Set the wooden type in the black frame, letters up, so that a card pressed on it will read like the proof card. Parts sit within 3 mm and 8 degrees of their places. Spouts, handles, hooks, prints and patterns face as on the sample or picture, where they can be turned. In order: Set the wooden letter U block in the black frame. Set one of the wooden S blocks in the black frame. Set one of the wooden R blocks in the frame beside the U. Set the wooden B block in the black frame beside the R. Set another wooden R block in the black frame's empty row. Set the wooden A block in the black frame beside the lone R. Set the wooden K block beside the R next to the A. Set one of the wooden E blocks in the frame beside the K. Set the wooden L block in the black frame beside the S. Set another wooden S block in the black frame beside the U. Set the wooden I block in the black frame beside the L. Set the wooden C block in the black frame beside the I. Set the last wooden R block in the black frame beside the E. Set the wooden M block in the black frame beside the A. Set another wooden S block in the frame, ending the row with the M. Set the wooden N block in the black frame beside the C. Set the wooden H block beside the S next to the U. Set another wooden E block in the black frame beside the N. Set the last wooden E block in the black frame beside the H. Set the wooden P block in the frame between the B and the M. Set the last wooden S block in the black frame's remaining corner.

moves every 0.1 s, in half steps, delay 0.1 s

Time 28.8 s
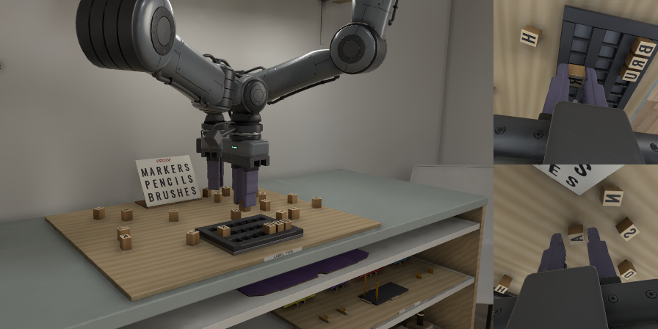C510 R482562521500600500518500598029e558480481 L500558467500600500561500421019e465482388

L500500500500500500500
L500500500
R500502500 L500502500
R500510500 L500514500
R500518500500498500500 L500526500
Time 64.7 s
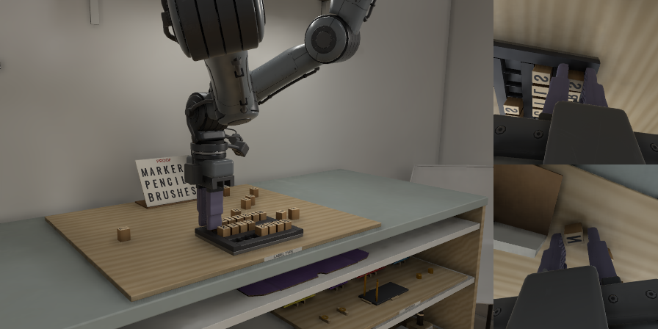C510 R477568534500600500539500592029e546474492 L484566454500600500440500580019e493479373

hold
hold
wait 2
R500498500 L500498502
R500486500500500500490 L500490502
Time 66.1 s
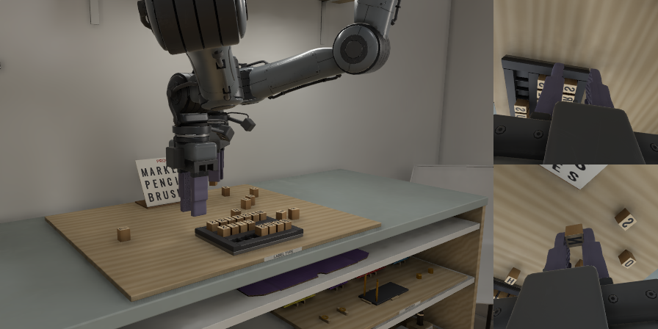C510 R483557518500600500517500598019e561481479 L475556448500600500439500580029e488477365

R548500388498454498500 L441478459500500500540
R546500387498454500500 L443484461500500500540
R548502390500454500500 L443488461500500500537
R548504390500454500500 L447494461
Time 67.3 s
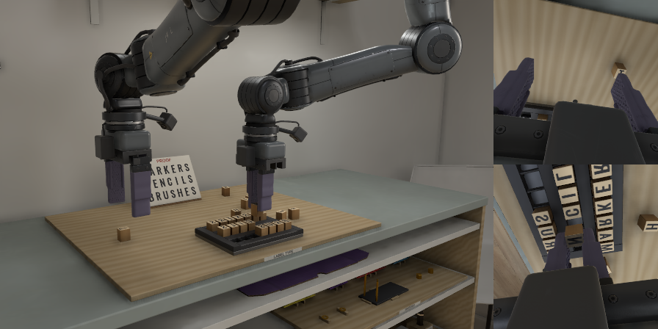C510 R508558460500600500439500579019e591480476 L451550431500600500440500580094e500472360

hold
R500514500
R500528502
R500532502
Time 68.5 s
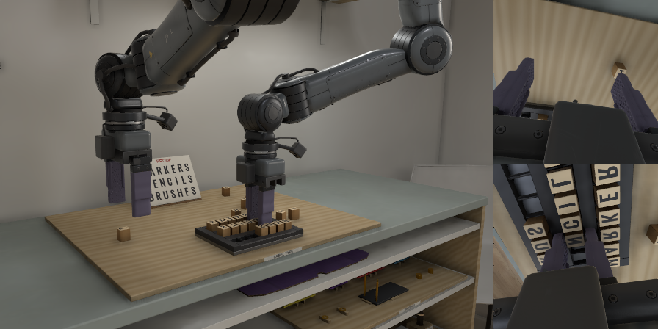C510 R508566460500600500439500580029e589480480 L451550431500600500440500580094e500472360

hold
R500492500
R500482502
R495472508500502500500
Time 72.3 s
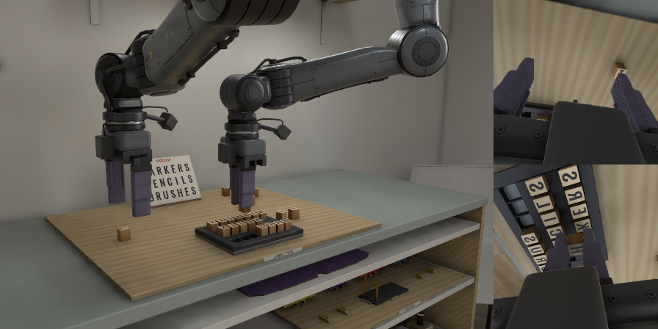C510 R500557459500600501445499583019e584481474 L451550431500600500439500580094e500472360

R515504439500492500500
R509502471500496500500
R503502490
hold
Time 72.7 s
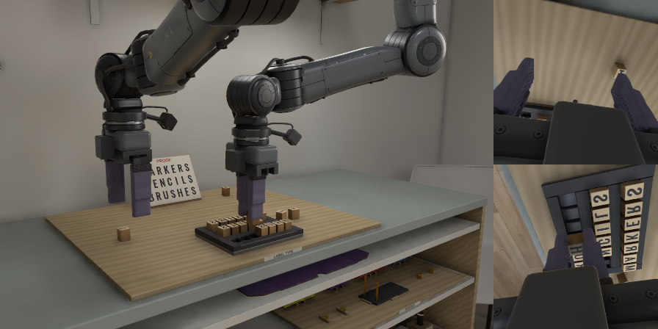C510 R503558445500600500440499580019e584481476 L451550431500600500440500580094e500472360

hold
R500500500
R500502500
R498514500
R498526500
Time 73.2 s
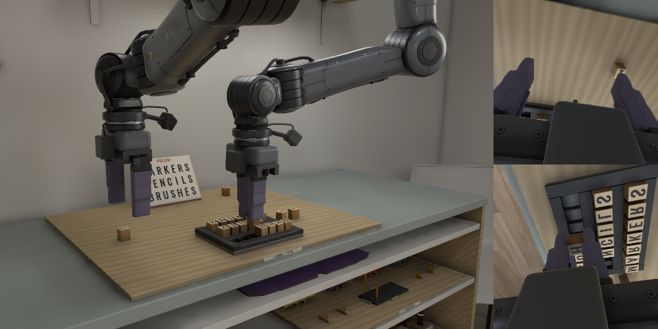C510 R503558444500600500439500580019e584481476 L451550431500600500440500580094e500472360

R498530500
R500530500
R500522500
R500512500500500500510
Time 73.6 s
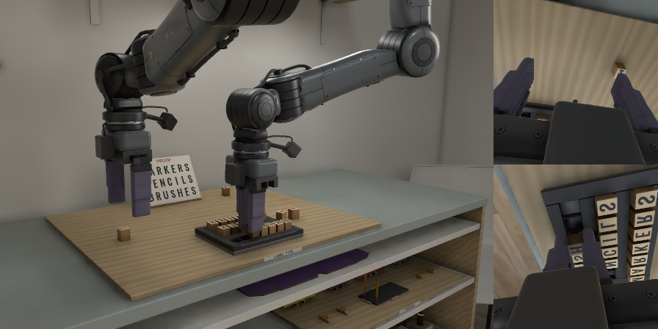C510 R503565444500600500439500580019e581481478 L451550431500600500439500580094e500472360

R500506500
R500502500
hold
hold
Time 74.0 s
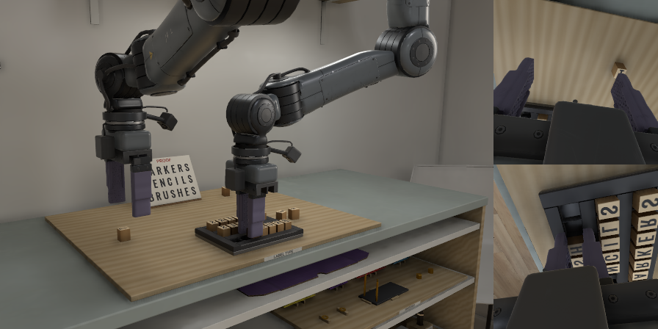C510 R503566444500600500439500580023e580481478 L451550431500600500440500580094e500472360

hold
R500498500
R500490500
R502482502
R505474508500508500500
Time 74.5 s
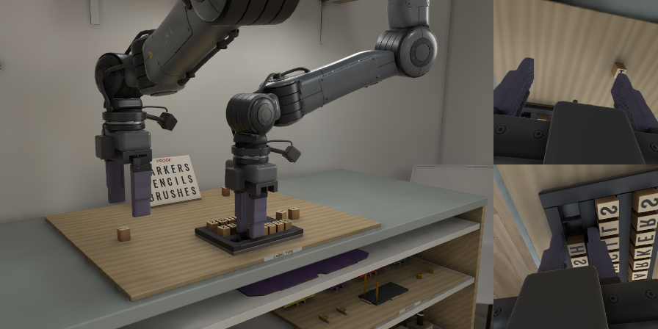C510 R503565444500600500439500580029e581481478 L451550431500600500439500580094e500472360

R510470519500522500500
R524478546500548500500
R540488574500576500497
R550498595500596500500
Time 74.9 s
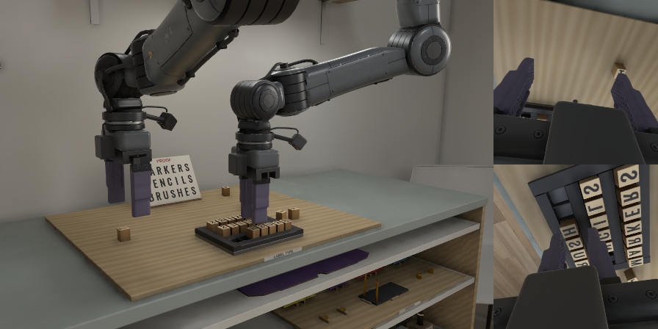C510 R505560450500600500456500590029e588481476 L451550431500600500439500580094e500472360

R552506601500602500500
R550510597500598500500e550486458
R545512584502588500500e531488461
R529510559502558500500e515494469
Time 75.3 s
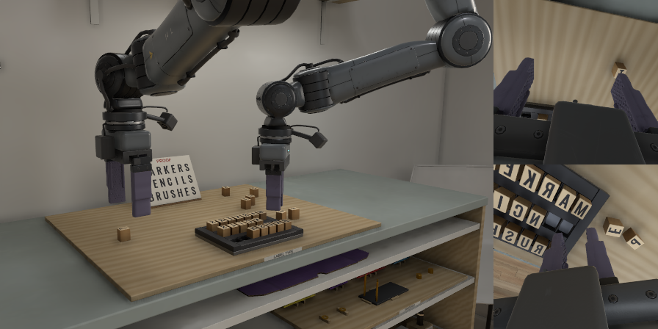C510 R517560471500600499529501596026e602477467 L451550431500600500440500580094e500472360

R514508527500530500500
R503504510500512500500
hold
hold
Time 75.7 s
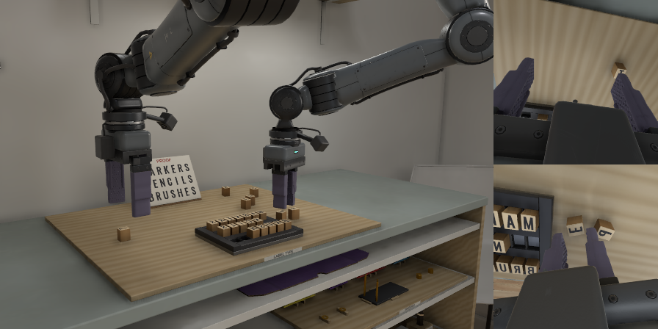C510 R521562479500600499556501583026e604476461 L451550431500600500439500580094e500472360

hold
hold
hold
R500510500
R498520500
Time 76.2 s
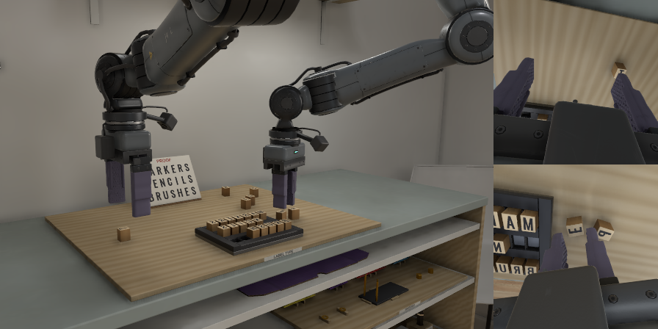C510 R521562479500600500556501583026e604476462 L451550431500600500439500580094e500472360

R498522498
R498520498
R502516498
R504520500500502498487
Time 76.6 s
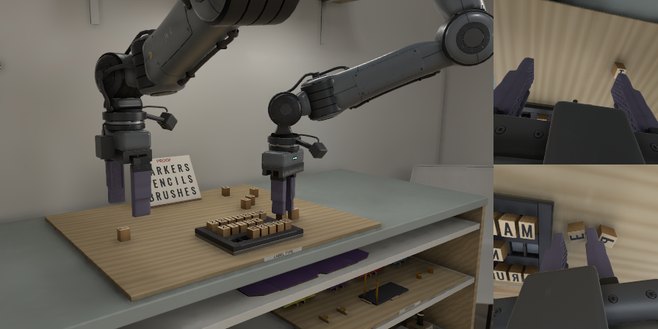C510 R520565479500600500555500583025e603477463 L451550431500600500440500580094e500472360

hold
R510518499500500500500
hold
hold
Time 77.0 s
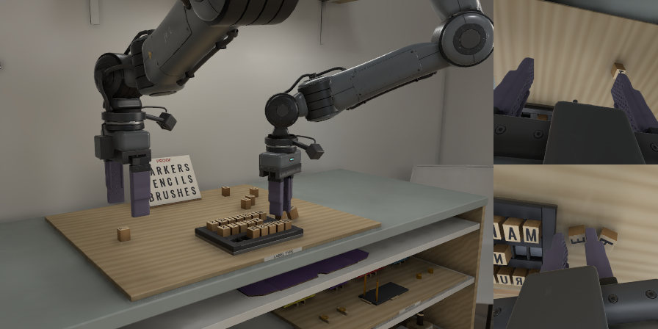C510 R519566479500600500556500583020e602477464 L451550431500600500439500580094e500472360

hold
R512512501
R512502503498500498490
R512486503500498498500
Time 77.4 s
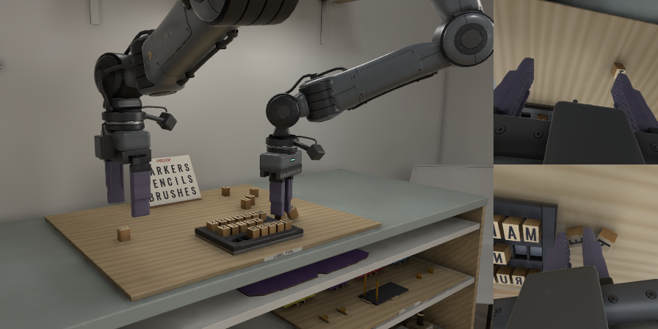C510 R519566478500600500556500583019e603477464 L451550431500600500439500580094e500472360

R504466500500490500500
R495454492500480500500
R486464477500452500500
R479480464500424500500
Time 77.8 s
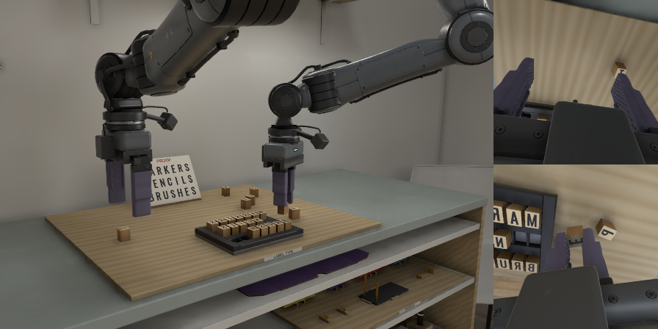C510 R520560478500600500550500587019e605476463 L451550431500600500440500580094e500472360

R473494458500406500500
R472502453500398500500
R474504456498400500500
R477504462498412500500
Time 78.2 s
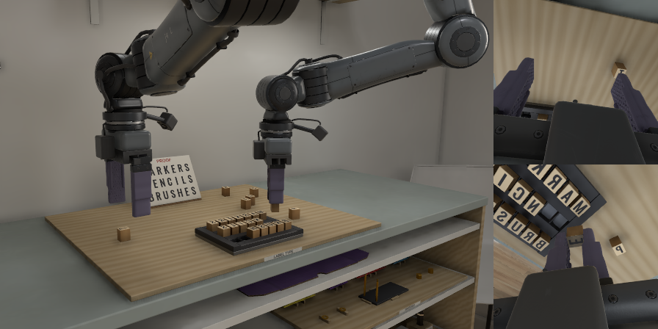C510 R515557469500600501484499599019e601478473 L451550431500600500439500580094e500472360

R484504473498442500500
R491502485500470500500
R497500494500488500500
hold
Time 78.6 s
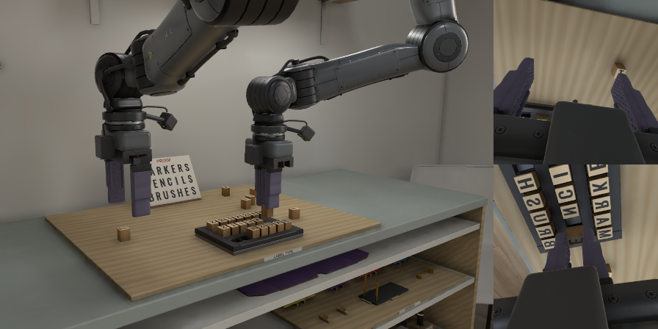C510 R512558463500600500440500580019e595479478 L451550431500600500440500580094e500472360

hold
hold
R504500502
R511498507
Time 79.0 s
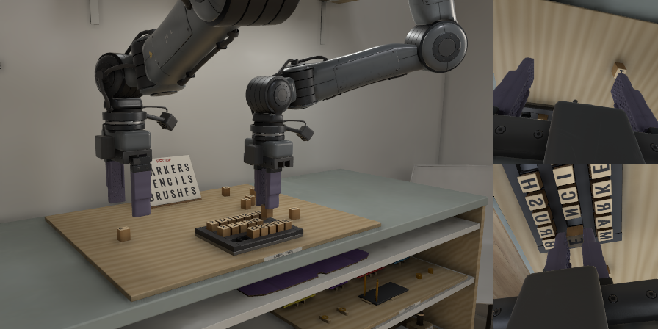C510 R511558463500600500439500580019e595479478 L451550431500600500440500580094e500472360

R525496514
R540498523
R552502528
R553506533
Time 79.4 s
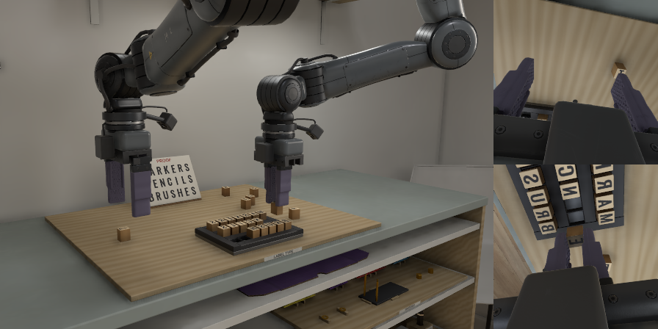C510 R518557467500600500440500580019e600477478 L451550431500600500439500580094e500472360

R550510530
R544514526
R531514519
R515512509
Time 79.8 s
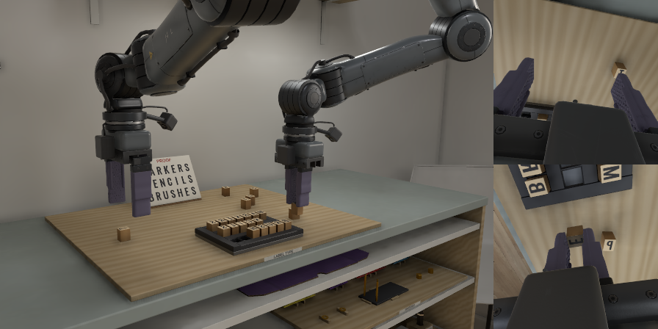C510 R528560473500600500440500580019e609473482 L451550431500600500439500580094e500472360

R504514502
R502520500
R500522500
R500520502
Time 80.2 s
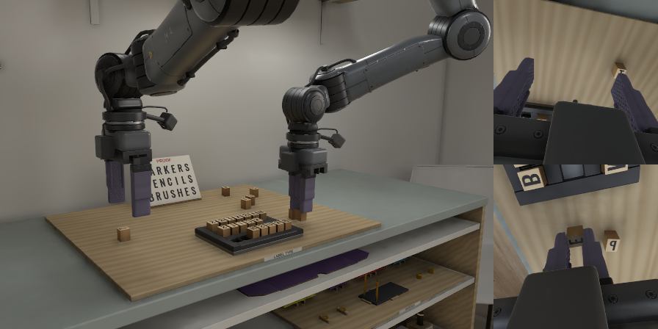C510 R530564474500600500440500580019e609472485 L451550431500600500439500580094e500472360

R500514500
R500508500500500500510
hold
hold
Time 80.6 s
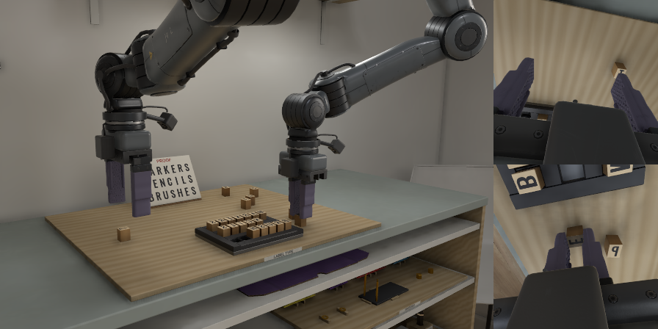C510 R530566474500600500440500580019e608472486 L451550431500600500440500580094e500472360

hold
hold
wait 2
R500496500
R500490500
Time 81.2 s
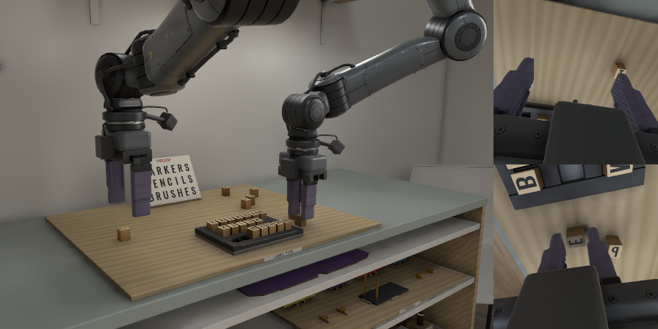C510 R530566474500600500440500580029e608472486 L451550431500600500439500580094e500472360

R500486500
R500484500
R500486500
R500490500
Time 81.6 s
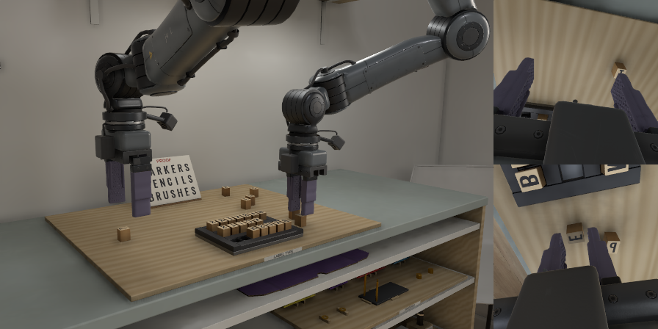C510 R530563474500600500440500580029e609472485 L451550431500600500440500580094e500472360

R500496498
hold
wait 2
R502502502
R506506504
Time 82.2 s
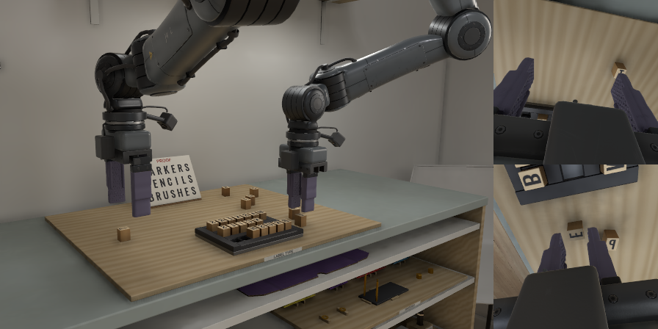C510 R530562474500600500440500580029e610472484 L451550431500600500439500580094e500472360

R506508504
R506510504
R504514502
R502518500
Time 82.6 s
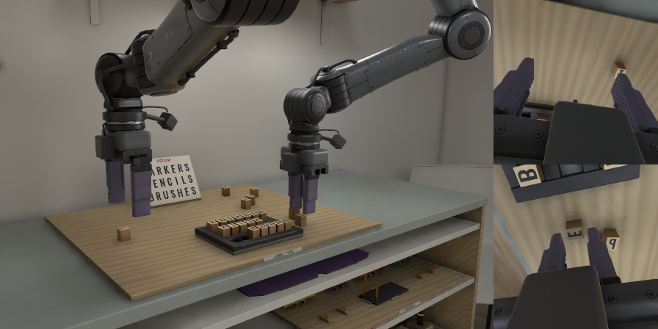C510 R531564475500600500440500580029e610472486 L451550431500600500439500580094e500472360

R500518500
R498514500500500500484
R500508500
hold
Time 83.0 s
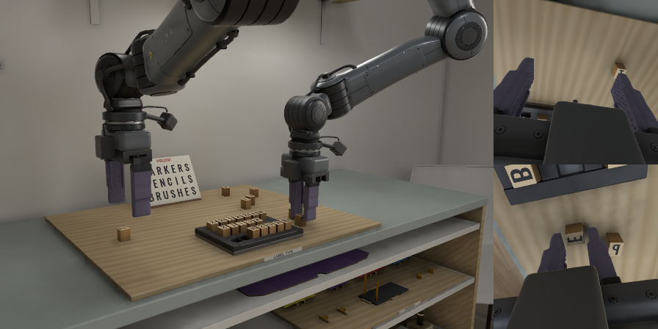C510 R531568475500600500440500580029e609472487 L451550431500600500439500580094e500472360

hold
hold
hold
R500498500
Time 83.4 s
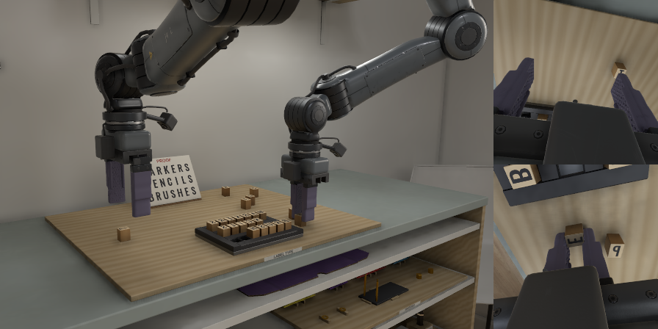C510 R531568475500600500440500580019e609472487 L451550431500600500440500580094e500472360

R500486500
R498472500500500500490
R492460495
R483454489
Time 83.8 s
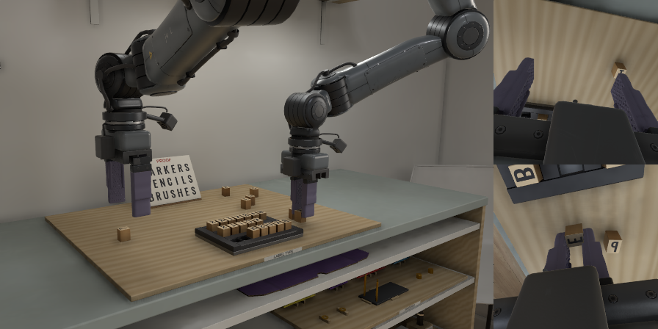C510 R531565475500600500440500580019e610472486 L451550431500600500439500580094e500472360

R460466475
R437484463
R425496456
R431500458
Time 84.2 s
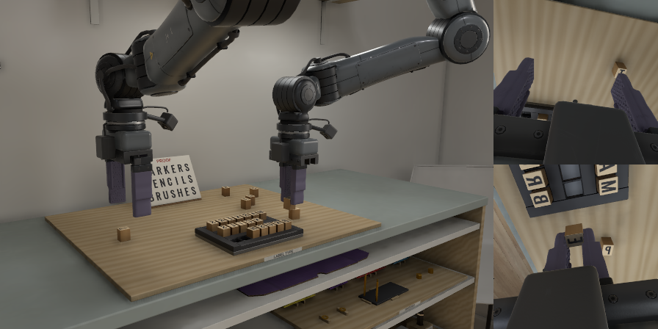C510 R522558469500600500440500580019e605475480 L451550431500600500439500580094e500472360

R454502472500498500500
R475502486
R492502495
hold
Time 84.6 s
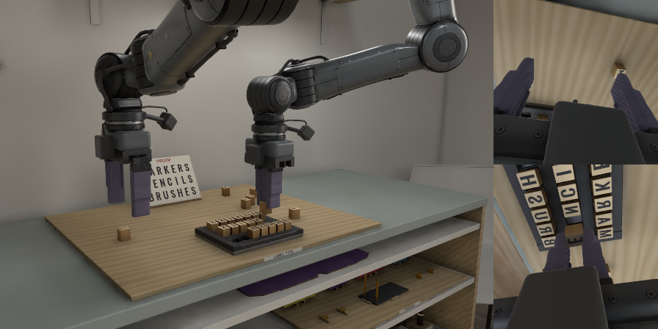C510 R512558463500600500439500579019e595479477 L451550431500600500440500580094e500472360

R500500500
hold
R500502500
R500514502
R500528502
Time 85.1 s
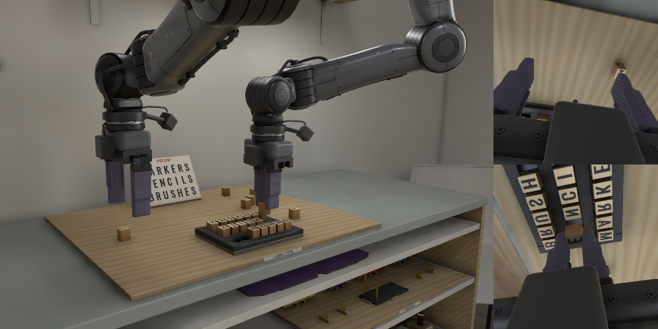C510 R511559463500600500439500579019e595479478 L451550431500600500440500580094e500472360

R502532500
R500528500
R500522500
R500514500498500500510
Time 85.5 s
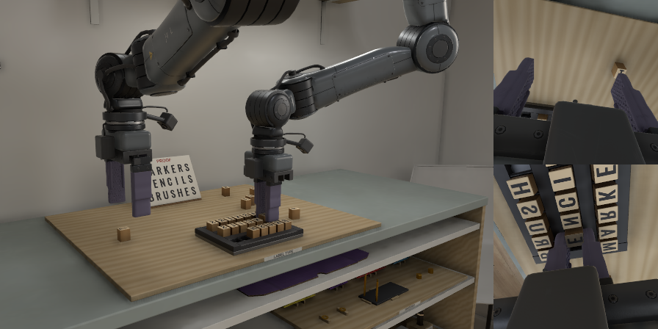C510 R512565463500600500439500579019e592479481 L451550431500600500439500580094e500472360

R500506500
hold
hold
hold
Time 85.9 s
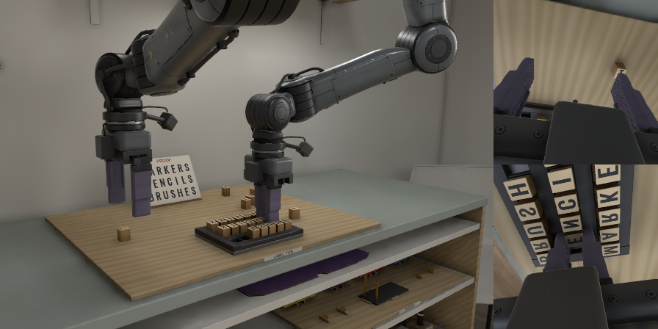C510 R512566463500600499439501579020e592479481 L451550431500600500440500580094e500472360

hold
R500498500
R500490500
R500482502
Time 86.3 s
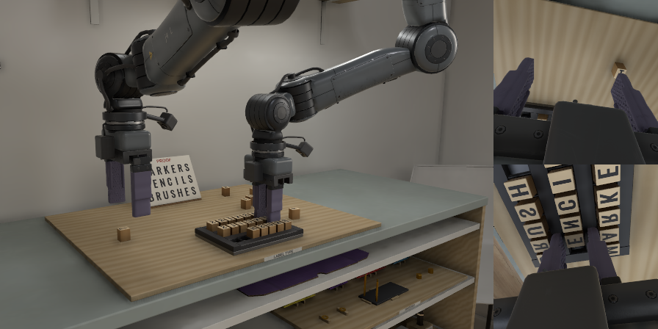C510 R511566463500600499439501579029e592479481 L451550431500600500439500580094e500472360

R497474510
R494470526
R487476559500496500500
R480488595502494500500
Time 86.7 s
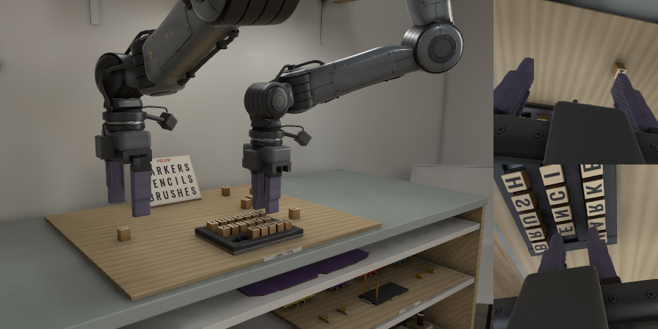C510 R510560467500600499439501579029e593479478 L451550431500600500440500580094e500472360

R474498618500494500500e463506509
R471504626500494500500
R474508622500494500500
R479512607500494500500
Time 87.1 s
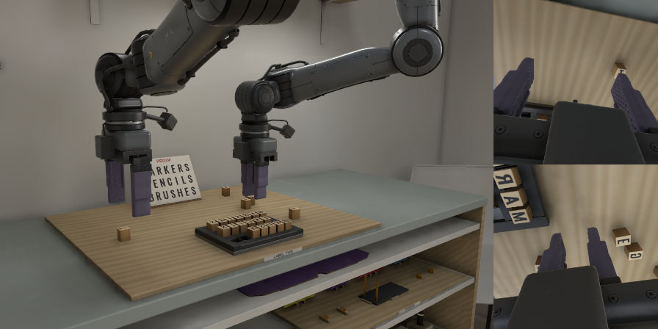C510 R505560493500600500435500576029e586480480 L451550431500600500440500580094e500472360

R484510573
R491506539
R497504514
hold
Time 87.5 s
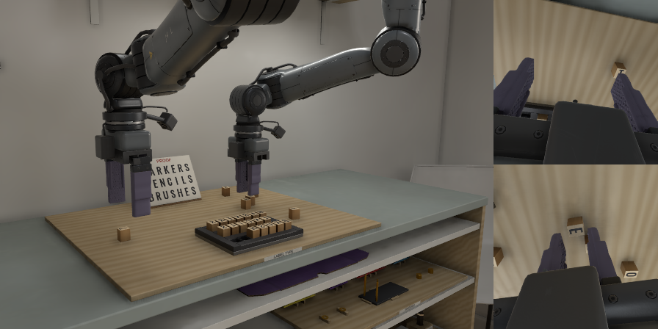C510 R502562507500600499433501575029e579480487 L451550431500600500439500580094e500472360

hold
hold
R500510498
R500520498
R500524500
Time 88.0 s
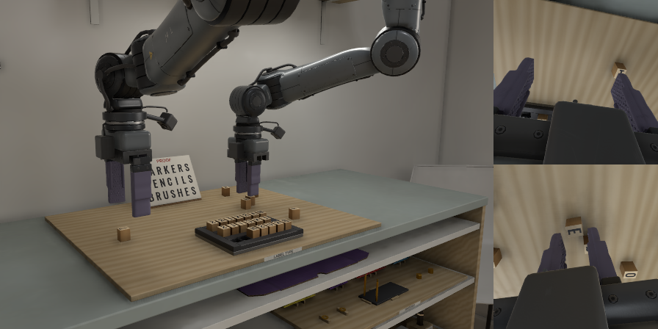C510 R502563507500600500433500575029e579479488 L451550431500600500440500580094e500472360

R500520500
R500514500
R500510500502498500484
hold
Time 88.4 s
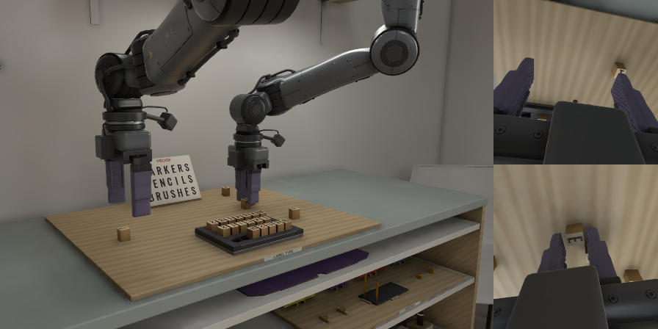C510 R502567507500600500433500575029e578479490 L451550431500600500439500580094e500472360

R502500500500500500500
hold
R500500500
hold
